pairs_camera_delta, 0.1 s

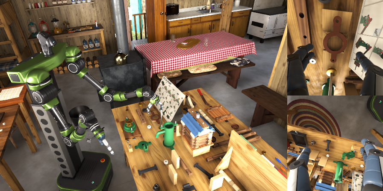R -229 327 1267, 35 82 46, -54 -23 81, 126, tips 0 -75 146, 12 74 147, -12 74 147. L 104 136 1815, 6 84 54, 95 -22 23, 110, tips 0 64 145, 12 -63 147, -12 -62 147. Base. Camera 1190, -7 -84 -54

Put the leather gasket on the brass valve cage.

R: position x=+0 y=+0 z=+0 thumb thumb_x=+0 thumb_y=+0 thumb_z=+0 index index_x=+0 index_y=+0 index_z=+0 middle middle_x=+0 middle_y=+0 middle_z=+0 | L: position x=+1 y=+11 z=+7 grip=-1 thumb thumb_x=+0 thumb_y=+0 thumb_z=+0 index index_x=+0 index_y=+0 index_z=+0 middle middle_x=+0 middle_y=+0 middle_z=+0 | base forward=+0 left=+0 turn_left=+0.0
